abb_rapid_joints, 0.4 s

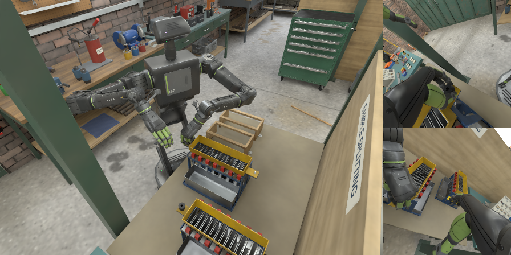R joints 107 73 -89 132 81 -71 42, 404 -230 339, 0 0 -100, 94 35 0, 96, tips 15 -22 117, 21 116 118, 4 117 119, -12 117 115, -28 114 95. L joints 71 21 -78 108 78 -63 -7, 370 -77 202, 1 0 -100, 0 100 0, 14, tips 27 -33 123, 27 -65 126, 5 -58 124, -11 -43 56, -22 -42 51. Torso joints 456. Base. Camera 1117 -388 1024, -68 30 -67, 44 90 -5
T_ROB_R: MoveAbsJ [107.0,73.4,-88.6,131.9,81.4,-71.2,41.7], vmax, fine, tool0;
T_ROB_R: g_MoveTo 96.0;
T_ROB_R: Set_thumb [15.2,-22.1,117.5];
T_ROB_R: Set_index [21.4,115.8,118.2];
T_ROB_R: Set_middle [4.0,116.7,119.5];
T_ROB_R: Set_ring [-12.3,116.6,115.4];
T_ROB_R: Set_little [-28.2,113.8,95.3];
T_ROB_L: MoveAbsJ [70.6,21.0,-77.6,108.2,77.7,-63.1,-7.2], vmax, fine, tool0;
T_ROB_L: g_MoveTo 13.6;
T_ROB_L: Set_thumb [27.0,-33.0,123.2];
T_ROB_L: Set_index [26.8,-65.0,126.1];
T_ROB_L: Set_middle [4.8,-58.2,124.1];
T_ROB_L: Set_ring [-10.5,-43.2,55.7];
T_ROB_L: Set_little [-21.9,-41.5,51.0];
Set_torso [455.9];
Set_base [0.0,0.0,0.0];

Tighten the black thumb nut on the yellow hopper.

T_ROB_R: MoveAbsJ [107.0,73.5,-88.6,132.0,81.4,-71.2,41.6], vmax, fine, tool0;
T_ROB_R: Set_thumb [15.6,-22.5,117.1];
T_ROB_R: Set_middle [3.8,116.7,119.3];
T_ROB_R: Set_little [-27.9,113.9,94.7];
T_ROB_L: MoveAbsJ [70.7,20.8,-77.9,108.6,78.2,-63.6,-7.3], vmax, fine, tool0;
T_ROB_L: g_MoveTo 29.4;
T_ROB_L: Set_thumb [23.6,-22.0,123.6];
T_ROB_L: Set_index [22.8,-75.4,125.6];
T_ROB_L: Set_middle [3.1,-69.8,124.5];
T_ROB_L: Set_ring [-10.5,-42.2,57.7];
T_ROB_L: Set_little [-21.9,-40.6,53.0];
Set_base [0.0,-0.2,0.0];
